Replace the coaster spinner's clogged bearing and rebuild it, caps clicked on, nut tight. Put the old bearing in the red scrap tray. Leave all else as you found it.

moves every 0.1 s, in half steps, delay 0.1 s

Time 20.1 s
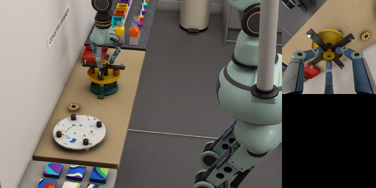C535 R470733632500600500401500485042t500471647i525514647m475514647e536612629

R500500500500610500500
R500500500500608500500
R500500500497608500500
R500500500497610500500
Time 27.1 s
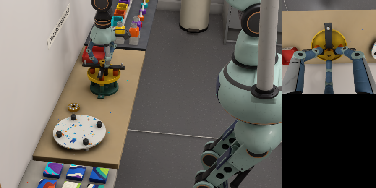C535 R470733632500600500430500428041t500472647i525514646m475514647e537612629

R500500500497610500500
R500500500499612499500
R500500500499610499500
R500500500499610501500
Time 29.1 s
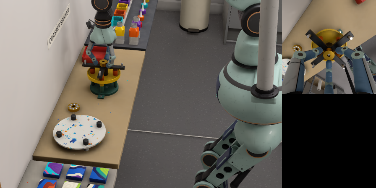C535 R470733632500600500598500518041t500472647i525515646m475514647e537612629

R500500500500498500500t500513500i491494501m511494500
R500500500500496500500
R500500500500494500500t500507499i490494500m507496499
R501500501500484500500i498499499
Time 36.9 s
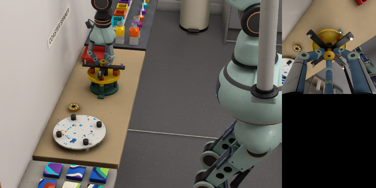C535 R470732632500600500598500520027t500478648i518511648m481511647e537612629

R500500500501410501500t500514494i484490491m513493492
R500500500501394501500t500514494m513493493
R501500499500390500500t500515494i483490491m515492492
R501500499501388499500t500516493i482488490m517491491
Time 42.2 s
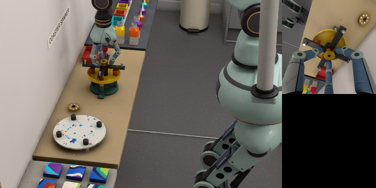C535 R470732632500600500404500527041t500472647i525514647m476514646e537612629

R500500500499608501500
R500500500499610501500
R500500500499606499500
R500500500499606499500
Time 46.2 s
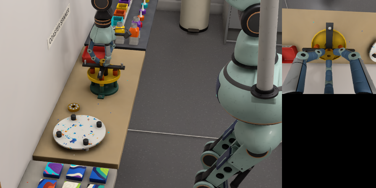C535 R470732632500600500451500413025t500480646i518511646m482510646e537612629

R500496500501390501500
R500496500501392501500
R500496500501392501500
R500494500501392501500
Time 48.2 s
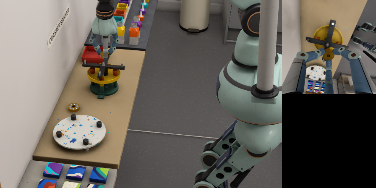C535 R472722629499600500590501457025t500479646i518509646m482509645e542607628

R512504478500538500500
R512506478500536500500
R512508481499536499500
R512510481499536499500
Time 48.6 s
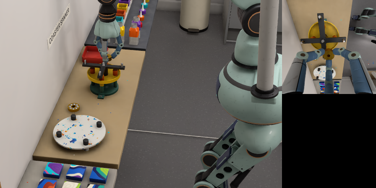C535 R475723624500600500575500434025t500479646i518509646m483510645e543606626

R511512479500536500500
R512514478500536500500
R514516479500536500500
R512518481500536500500
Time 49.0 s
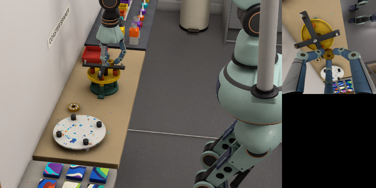C535 R478726620500600500554500416025t500479646i518509646m483510645e544606624

R511518479499536501500t500515493m513490493
R511520479497536500500
R514522479499536499500
R512524481500536500500
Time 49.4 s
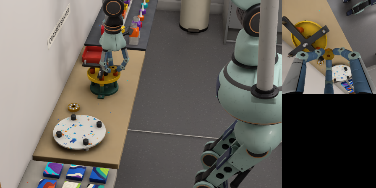C535 R480730615500600500530500404025t500479646i518509646m483509646e543606622

R511526479500538500500
R512528478500538500500
R512530478500536500500
R512534481499536499500
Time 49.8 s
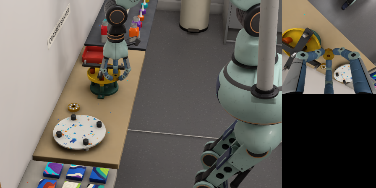C535 R483736611499600500502500400025t500479646i518509646m483509646e541608620

R512538481499536499500
R511544479500536500500
R511552479500534500500
R509560483499530501500
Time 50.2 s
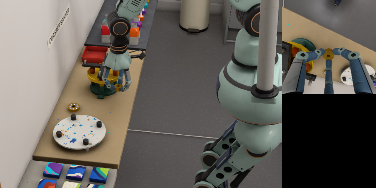C535 R485745606500600500475500403025t500479646i518509646m483509646e537612617

R508564488499524501500
R505554493500512500500
R503542497500504500500
R500522500
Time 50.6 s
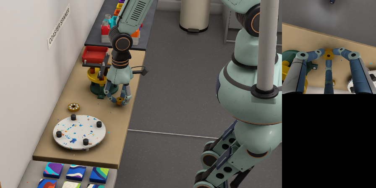C535 R487758604500600500462500408025t500479646i518509646m483509646e531619615

Rt500516493i484488491m512490494
hold
hold
Rt500508497i492493496m507495497
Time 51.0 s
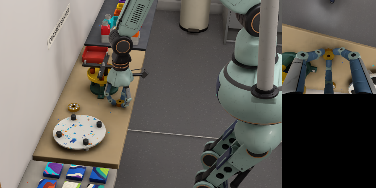C535 R487759604500600500462500408025t500479646i518509646m482509646e529621615

Rt500499500i500500501m501500500
R500500500t500498500i502501500m498501500
Rt500496500i503502500m496502500
Rt500495500i505503500m494503500
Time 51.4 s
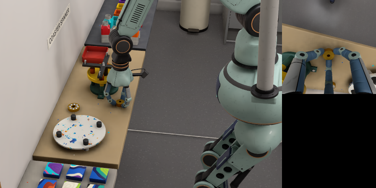C535 R487759604500600500462500408029t500477646i520510646m481510646e530621615

R500496500t500494500i505503500m495504500
R500470500t500497500i503503500
R500442500
R500418503
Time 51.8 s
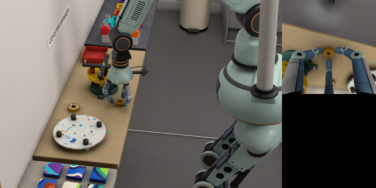C535 R487755604499600500462500408041t500471646i525514646m476514646e531619615

R495404510500502500500
R485400522500506500500
R473404536500510500500
R462418551500514497500
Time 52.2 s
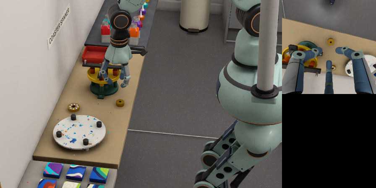C535 R485735607499600500459499409041t500471646i525514646m475514646e541608618

R453430562500516497500
R447440570500518500500
R446450574500520500500
R450472570500518500500
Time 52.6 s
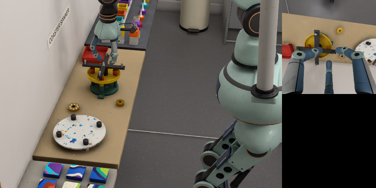C535 R474720621500600500448499415041t500471646i525514646m475514646e545605624

R455492560501516501500
R470514538501510501500
R487530515500504500500
R496524504500502500500
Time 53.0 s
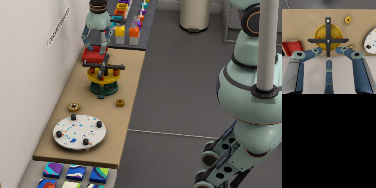C535 R466720632500600500440500420041t500471646i525514646m475515646e540609629

R499508501
hold
hold
hold
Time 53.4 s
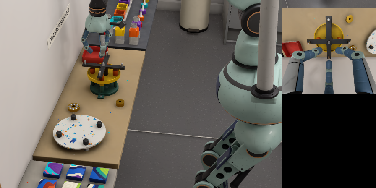C535 R466722632500600500439499421041t500471646i525514646m475515646e539610629

R501480499t500493500i506503500m494503500
R501464499500498500500t500482500i516509500m484509500
R501472499t500471500i526515500m475514500
R500496500500498500500t500466500i531518500m469518500
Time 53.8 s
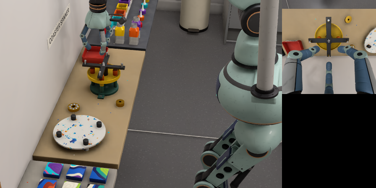C535 R466717632499600500440499420064t500459647i534520647m466520647e540609629

R499532501t500468501i531518500m469518500
R499560501t500479500i521512499
R499574501m489506499
R500576500t500495499
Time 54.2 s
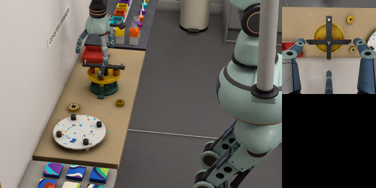C535 R466725632500600500440500420142t500422647i569540647m431540647e538611629

R500564500
R500542500t500499500
R500522500
hold
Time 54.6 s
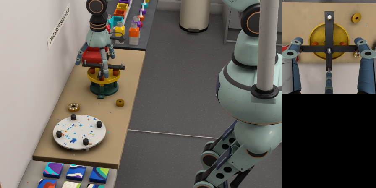C535 R466737632500600500440499420142t500419647i570540647m429540647e533617629

hold
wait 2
Rt500511500i490494500m510494500
hold
Rt500510499i491495499m509495499
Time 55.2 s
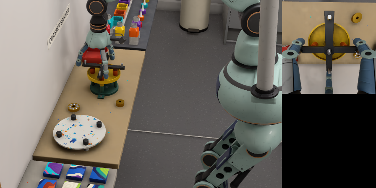C535 R466737632500600500440499420132t500426648i564537647m436537647e532617630

Rt500507499i491495499m509495499
Rt500506500i490495500m499501500
Rt500506500i501501500
Rt500508500
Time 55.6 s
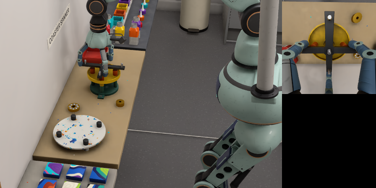C535 R466738632500600500440499420118t500434647i556531646m438535646e532617630

Rt500502501i496498501m504498501
Rt500501501i487493501m511493502
Rt500506501i480490500m517490502
R500492500t500510501i481491500m519490502
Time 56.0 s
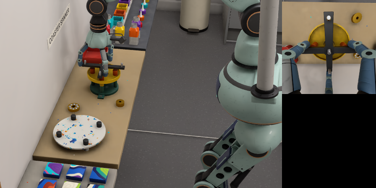C535 R466737632500600500440499420114t500436647i555529647m439534647e532617630

R500478500501500499500t500512500m520489501
R500454500i485497500m521488501
R500432500
R500424500i485499499m520487501
